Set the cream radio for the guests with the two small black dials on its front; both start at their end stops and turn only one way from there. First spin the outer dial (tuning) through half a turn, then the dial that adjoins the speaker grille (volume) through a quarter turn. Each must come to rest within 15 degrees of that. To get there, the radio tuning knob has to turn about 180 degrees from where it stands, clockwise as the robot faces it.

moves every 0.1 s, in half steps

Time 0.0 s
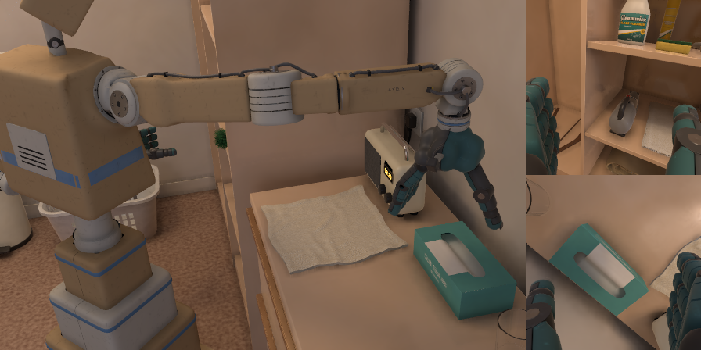C529 R578662499499600500419499558156t500404681i543593684m514593684r486593684l457593684e496596501 L389726733587507550550488414156t500597680i543407683m514407683r486407683l457407683e294693632

R491496499 L497498499
R490498507496500502500t500506500i500494500m500494500r500494500l500494500
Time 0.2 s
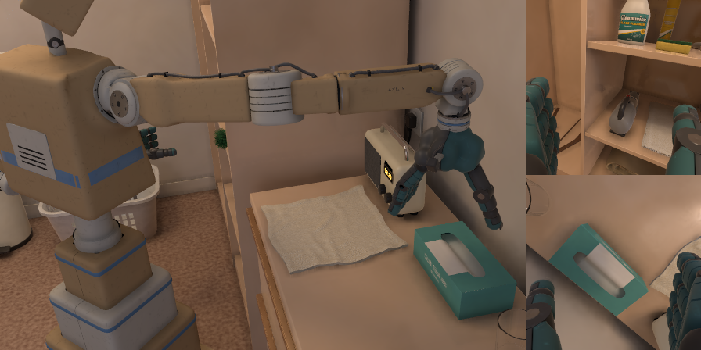C529 R578663499499600500419499558156t500404681i543593684m514593684r486593684l457593684e496596501 L389726732587507550550488414156t500597680i543407683m514407683r486407683l457407683e294693632

R485500517492498501500t500511500i500489500m500489500r500489500l500489500
R481504527486498504500t500511500i500489500m500489500r500489500l500489500 L498498501
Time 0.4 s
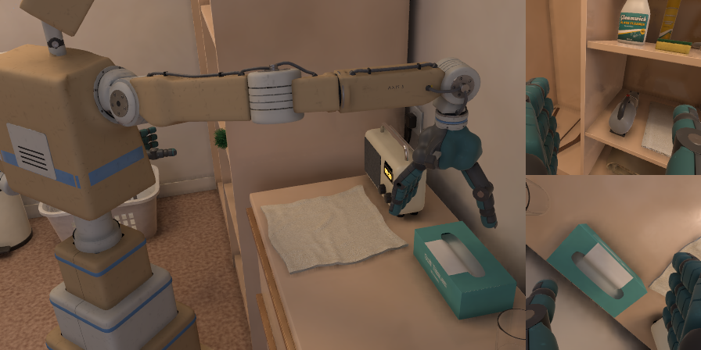C529 R577663501498600496418501558148t500411682i543585684m514585684r486585684l457585684e496595501 L389726732587507550550488414156t500597680i543407683m514407683r486407683l457407683e294693632

R475504532480496504500t500510499i500489500m500489500r500489500l500489500
R472508542479496502500t500509499i500489500m500489500r500489500l500489500
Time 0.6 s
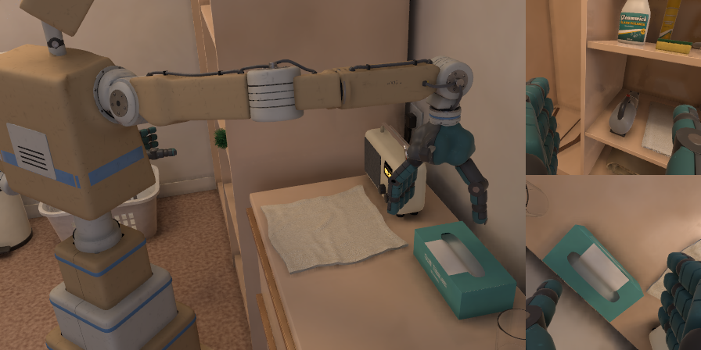C529 R575664505496599488417504556136t500417681i543578684m514578684r486578684l457578684e496594501 L389726733587507550550488414156t500597680i543407683m514407683r486407683l457407683e294693632

R467508546477496501500t500510499i500490499m500490499r500490499l500490499
R466508547477494501500t500510499i500490499m500490499r500490499l500490499
